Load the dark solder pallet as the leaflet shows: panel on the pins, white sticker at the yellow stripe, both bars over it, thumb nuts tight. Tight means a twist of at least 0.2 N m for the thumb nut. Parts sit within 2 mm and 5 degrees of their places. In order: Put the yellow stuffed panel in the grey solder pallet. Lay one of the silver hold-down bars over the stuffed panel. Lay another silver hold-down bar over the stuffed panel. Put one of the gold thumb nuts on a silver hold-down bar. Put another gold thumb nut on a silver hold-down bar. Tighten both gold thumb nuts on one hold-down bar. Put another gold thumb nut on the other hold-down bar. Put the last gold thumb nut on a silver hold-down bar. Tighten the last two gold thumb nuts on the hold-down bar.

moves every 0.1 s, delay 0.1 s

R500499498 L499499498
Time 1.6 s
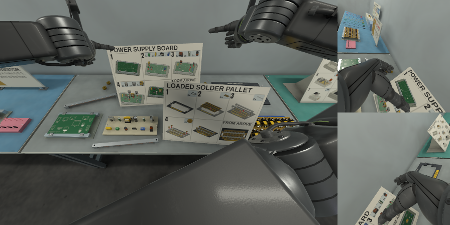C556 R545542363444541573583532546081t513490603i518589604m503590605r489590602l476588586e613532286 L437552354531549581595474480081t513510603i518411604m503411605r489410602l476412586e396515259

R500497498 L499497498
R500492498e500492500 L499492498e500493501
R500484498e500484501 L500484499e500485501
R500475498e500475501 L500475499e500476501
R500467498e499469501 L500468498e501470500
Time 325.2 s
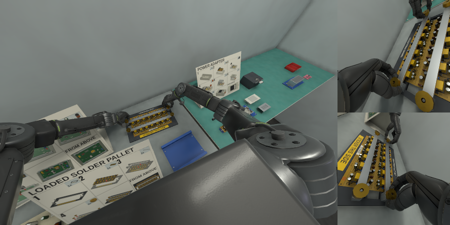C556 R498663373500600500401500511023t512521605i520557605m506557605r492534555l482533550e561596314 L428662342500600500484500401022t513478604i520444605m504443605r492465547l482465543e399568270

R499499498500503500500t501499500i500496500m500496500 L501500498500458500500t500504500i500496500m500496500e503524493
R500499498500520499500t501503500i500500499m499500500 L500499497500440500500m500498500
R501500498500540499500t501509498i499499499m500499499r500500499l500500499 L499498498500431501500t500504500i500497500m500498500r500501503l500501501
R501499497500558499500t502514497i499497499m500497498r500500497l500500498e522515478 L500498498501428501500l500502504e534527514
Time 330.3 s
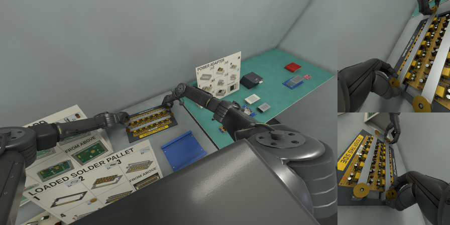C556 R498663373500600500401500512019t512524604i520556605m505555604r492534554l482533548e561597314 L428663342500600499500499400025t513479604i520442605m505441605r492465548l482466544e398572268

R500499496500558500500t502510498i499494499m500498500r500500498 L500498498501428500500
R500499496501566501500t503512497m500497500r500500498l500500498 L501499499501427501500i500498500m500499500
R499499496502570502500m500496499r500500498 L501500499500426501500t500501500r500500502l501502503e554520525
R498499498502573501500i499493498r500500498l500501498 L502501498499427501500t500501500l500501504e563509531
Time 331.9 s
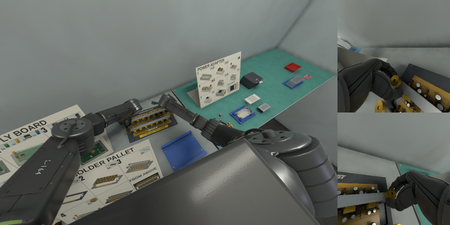C556 R498663373500600500528500596019t513523604i520555605m505554604r491535547l482535543e549612300 L428663342500600500600500501033t513483604i520438605m505437605r492466555l482468550e428581281

Rt501505499i500498500m500499500 L496499500t500498500i500502500m500503500
R501499500t500499500i500501500m500501500r500499500 Lt500492500i500507500m500509500
R500499500500497500500t500499500r500499500 L497499500500501500500t500494501i500506501m500506500
R500499499500478500500t500498500i500502500m500502500 Lt500495499i500501500m500502499r500500499
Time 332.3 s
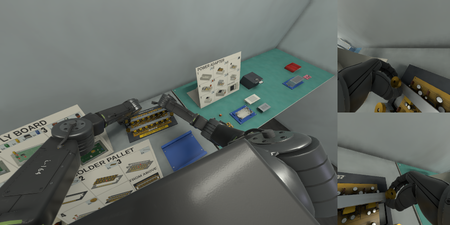C556 R498663373500600500528500596021t513521605i520556605m506554604r491535547l482535543e549612300 L427663342500600500600500501024t513479604i520442605m505443605r492467555l482468550e428581281

R500499498500456500500t500498500i500503500m500503500 Lt501491498i499502499m500503498r500500498l501499498
R501499497500438500500t500496500i500505500m500505500 Lt501488497i499504499m500505498r500500497
R501499497500429500500t500496500i500505500m500506501r500499502l500499501e551473519 L500499498501504500500l501500498
R501499497500425501500r500499505l501498504 L499499499501522500500t501488497i500504499m500506499r500500498l500500498e479490497
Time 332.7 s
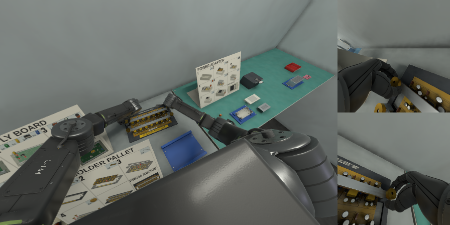C556 R498663373501600500495500600027t513519605i520559605m506557604r491535547l482535543e557611301 L427663343500600499600500500021t513477604i519444605m505444605r492466553l482467548e428581281

R502498498500424501500l500499503 L499499498501543500500t501488497i500505499r500500498
R503498500500426502500m500502500l500499505 L499499497500560500500m499507498r500500498l500500498
R503496503500429502500r500500502l500499503 L499499496500568500500r500500498l500499498e446483480
R501495504501441503500l501499503 L500499496500572500500t500487496i500502499r500500498e449483478
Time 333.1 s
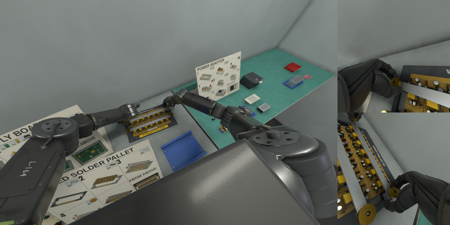C556 R498664372503600499418503558035t513516605i520565606m505562605r491534552l482533548e568600309 L427663343499600500591501459019t514477604i520446605m505445605r492467551l482467546e418577279

R498495502501454503500i500497500r500500502 L500499495500574499500
R496496499500471503500i500496500 L500499495500575499500t498487496m501505498r500499498l500499498e459486476
R497497498500485502500i500496499r500500502 L499499495500574499500e468487480
Ri501496499 L500499497500562500500e481490488
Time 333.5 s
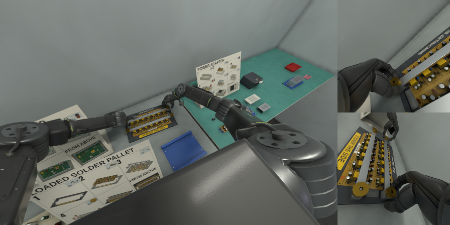C556 R498663373500600500401500514035t513516605i519564606m506563605r491534554l482533550e562595315 L427663342500600500537500407019t514476604i520445604m505445605r492466548l482465544e404571272

R500498498 L501498498501548500500
L502498499501529499500t498489497i499504499r499499499
Ri500501500 L502499499501516499500
hold
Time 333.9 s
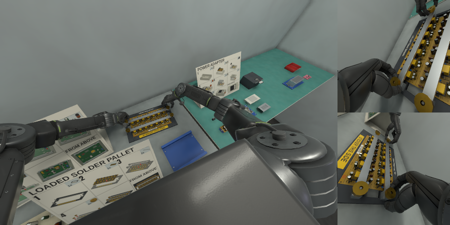C556 R498663373500600500401500511033t513516605i520561605m506563605r491534555l482533550e562595315 L428663342499600500490500400019t514476604i520445604m506444605r492465548l482465543e399568270

hold
hold
hold
R498499497 Lt499491498i500502500m500506498r500499500
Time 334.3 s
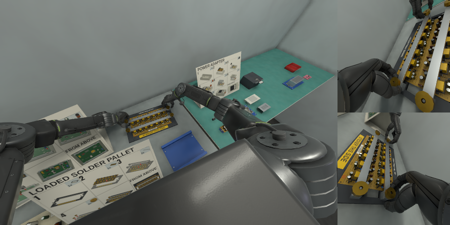C556 R498663373500600500401500511034t513516605i520562605m506563605r491534555l482533550e562595315 L428663342500600500484500401019t513476604i520446604m506444605r491465547l482465543e399568270

R497499495t500503500i500498501m500497500 L501499499500501500500t500496499i500501500m500502499
R497499495t500509500i500493501m500491500 Lt500501500i500499500m500499500r500501500
R498499496500501500500t500504500i500496500m500496500 L501499498500497500500r500501500
Rt500507499i499497499m500497499r500500499 L501500498500478500500t500501500i500498500m500498500
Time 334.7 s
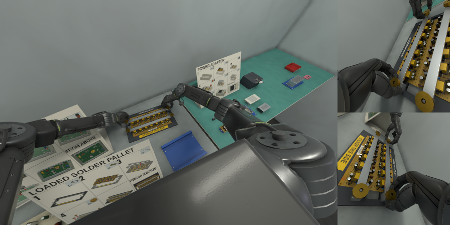C556 R497663372500600500401500511025t512520605i520558606m506558605r491534555l482533550e562595315 L428663342500600500484500401021t512478604i520445604m506443605r491465547l482465543e400567270

Rt501510497i499497498m500497498r500500497l500500498 L501500498500456500500t500502500i500497500m500497500
Rt501513496i499496498m500496498 L500499498500438500500t500505500i500495500m500495500r500500501l500500501e511534495
R500499499500504500500i500496499l501500498 L499498498500429501500r500501503l500500502
R500499499500521499500t501512497i500495499m500496499r500500498l501501498 L499498498501426501500i500496501l500501502e535527515
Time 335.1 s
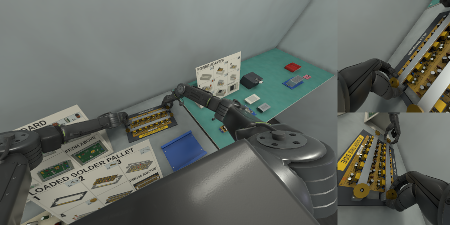C556 R497663372500600500401500512021t512523604i519556604m506556604r492534553l482533548e562596315 L428663342501600499526499404029t512481604i520441604m506439605r491465548l482465543e399574268

R500499498500542499500r500500498e521508487 L500499498501426501500t500502500r500501505l501502504
R500499496500559500500r500500498l500500498e521518478 L501500498500426501500r500500504l500501503e555519526
R499499496501568501500t503511497r500500498l500500498e510528471 L501500498499427501500i500499500r500500503l500500503e564509531
R498498497502572502500r500500498 L501500498499437501500r500500503l500500502e561500530
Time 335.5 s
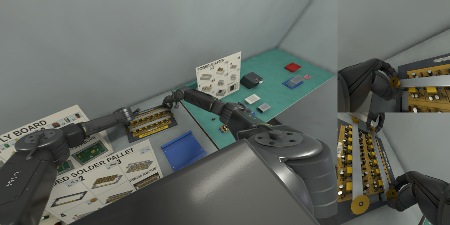C556 R498663372502600499414502551019t510524604i520556604m506555604r492534551l482533546e567597312 L428663342501600500587499450033t512484604i520438605m506437605r491466553l482467547e410581272

R498498498502575501500t506510498m499496499r500501498l500501498 L500498498500452502500r500500502e552494525
R498498499503576501500 L499496499500470502500
R498498499503575500500 Ll501500501
R498498500502564499500i499495499r500501499l500501499
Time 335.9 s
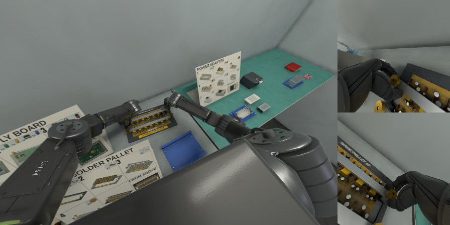C556 R497663372500600498474502597019t510524604i520556604m505555604r492534549l482534544e563607302 L427663342500600500600500498034t512484604i520437605m506437605r492466555l482467549e425581280

R500498502502549499500
R500498502501530499500
R501498501501516499500
Rt504512497r500501499
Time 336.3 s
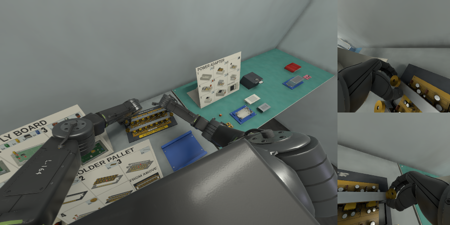C556 R497663372499600500524500597019t512523604i520556605m505554604r492535548l482535543e550613299 L428663342500600500600500501034t512484604i520437605m506437605r492466555l482467550e429581281

hold
hold
hold
R500499500t502507499i499497500m500499500 L497500498
R500499500500501500500t500501500i500499500m500499500 L495500498t500497500i500503500m500503500e499497501
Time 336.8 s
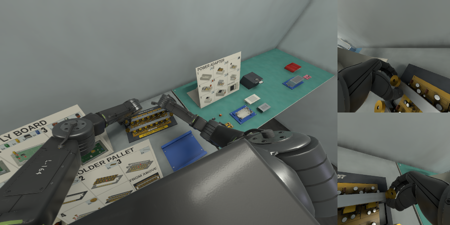C556 R497663373500600500528500596019t512523604i520556605m505553604r492536547l482535543e548613299 L428663342499600500600501501034t512484604i520437605m506437605r492466555l482467550e428581281

Rt500499500i500501500m500501500 Lt500492500i500508500m500508500e499496501
R500500499500497500500t500499500i500502500m500502500 L497499499501501500500t500498500i500502500m500502500
R500500499500478500500t500499500i500503500m500503500e520495504 Lt501494499i500503499m500503499r500500499l500500499
R501500498500456499500t501498500i500503500m500504500 L499499499500501500500t501489497i499505498m499505498r500500497l500500498
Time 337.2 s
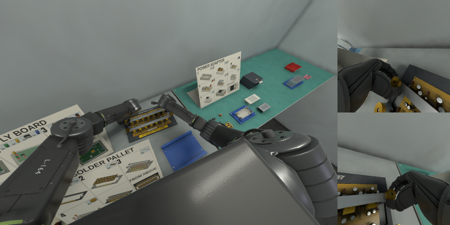C556 R497663373500600500528500596022t512521605i520557605m505554604r492536547l482535543e548613299 L427663342500600500600500501024t512479604i520442605m506442605r492466555l482467550e428580281

R501499498500438500500t501495499i500504500m500506500r500500501l500500501 Lt501487497i499507499m499506498
R502499497500429500500m500505501r500498505l500498505 L500499499500504500500t501488497l500500498
R502499497499425501500t500497500m501504501r500499504l500499504 L500499499500522500500i500504499r500500498l501500498
R502498498500424501500i500501500l501498503 L500499498500543500500t501488497m500505499r500500498
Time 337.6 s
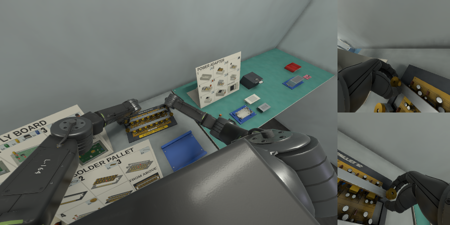C556 R497663373501600500485500599030t513518604i520561605m505559604r492536548l482535543e560609301 L427663342500600500600500500020t512477604i520445605m505444604r492466553l482467548e427579281

R503498500500426501500r500498503l501499502 L499499497500560499500r500500498l500500498
R503496502500429502500m500501500r500498503l501499502 L499499496500568499500r500500498e445482480
R501495503501441503500 L499498496500572499500e448481478
R498496501501454503500l500500501 L499499495500573499500t499488497i499503500r500499498l500499498e452487474
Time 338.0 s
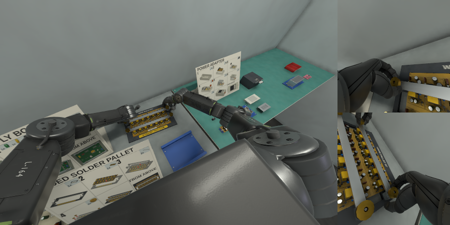C556 R498664372503600499414503551035t513516605i520564605m506562605r492533553l482532548e567599310 L426663343499600500587500451019t514477604i520446604m505445605r492467550l482467545e414575278

R497497499500471503500i501497500r500501501l500500501 L499499496500575499500e458488473
L499498496501574499500e467490478
Ri501497500 L500498497501563499500e480491487
Rr500500501 L501498498502548499500t498489497r500499499l500499499
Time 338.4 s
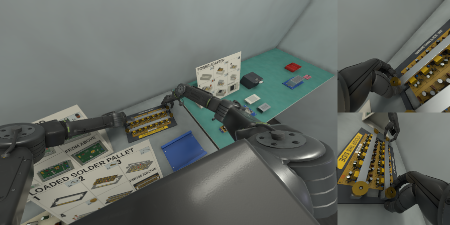C556 R498663373500600500401500514035t513516605i519564605m505563605r492533555l482532549e561596314 L427663342500600499537499407019t514476604i520445605m505445605r492466549l482466544e401571270

L502498499502529500500
L502498499501515500500
Ri501498500
Lt498489497r500499499
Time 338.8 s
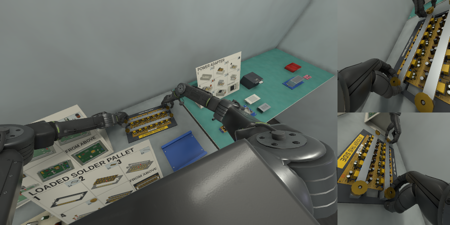C556 R498663373500600500401500511034t513516605i519563605m505563605r492533556l482532550e561596314 L427663342500600500486500401019t513476604i520445605m505444605r492465548l482465543e399568269

hold
Ri501498500 L501499499
Lt499491498i500503499
R499499495 L501499499500501500500t500497499i500501499m500502499
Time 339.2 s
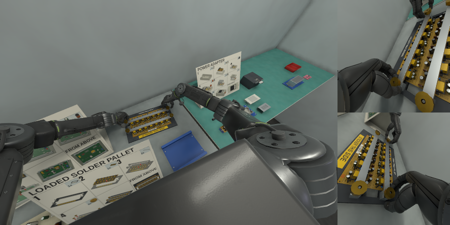C556 R498663373500600500401500511034t513516605i520562606m505563605r492533556l482532550e561596314 L427663342500600500485500401019t512476604i519445605m505444605r492464547l482465542e399568269

R498499493t500503500i501496500m500498500 Lt501500500i500499500m500499500
R498499492t500508500i500494500m500493500 Lt500501500i500498500m500498500
R499499495500501500500t500511500i500494500m500489500 L500499498500498500500t500501500i500497501m500498500
R500499497t500505500i499494500m500495500 L500500498500481500500t500502500i500497500m500497500
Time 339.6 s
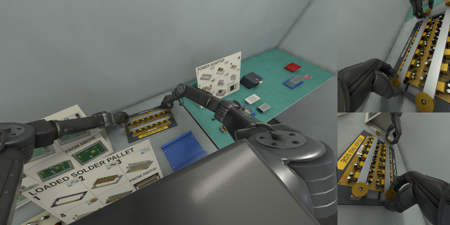C556 R497663372500600500401500511028t513519605i520558606m505560605r492533556l482532550e562596314 L427663342500600500484500401022t513478605i520445605m505443605r492464547l482465542e399568270

Rt500499500i500495500m500495500 L500501498500459500500t500505500i500495500m500495500r500501501l500500501
Rt501506498i499497499m500499499 L500500498500440500500i500495500r500501503l500501503e509535493
R500500499501503500500t502512497i499495498m500497498r500500498l500501499 L499499498501429500500l501503503
R502500499501519499500t502516496i499494498m500496498l501500498 L500498498501426501500r500501505l500501503e534528514
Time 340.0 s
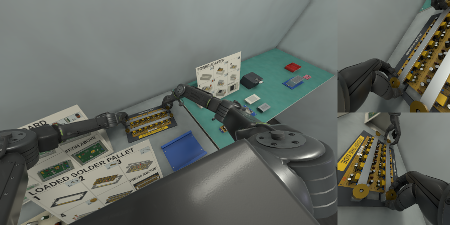C556 R497663371500600500401500512022t512520605i520555606m505554606r492533556l482532550e562596314 L428663342500600499515499401031t513482605i520439605m505438605r492465548l481465544e399574267

R502500498500540499500r500500497l501500498 L501498498501426501500l501502503
R501500497500557499500i499493498m500495498l501500498e520515479 L501499498500426501500m501500500
R499500496500567501500r500500498l500500498 L502500498499426501500r500500502l501501502e563511531
R499500497501572501500t504512497r500500498l500500498 L501501498499436501500e562500532
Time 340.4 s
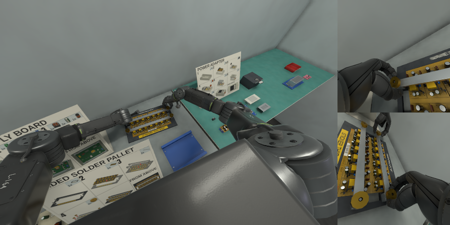C556 R497663371502600499409502541019t510524604i521555606m506555605r492533553l483533547e567597312 L427663342501600500580499440033t513484605i520438605m505438605r492466553l482468548e409582272

R499499498502575501500 L501499498499450502500r500500502e554492527
R499499499503577500500t508512497m499493498r500500498l500500498 L499497499500469502500l500500501
R498498499503576500500
R499498500503566500500m499495499r499500498l500501498
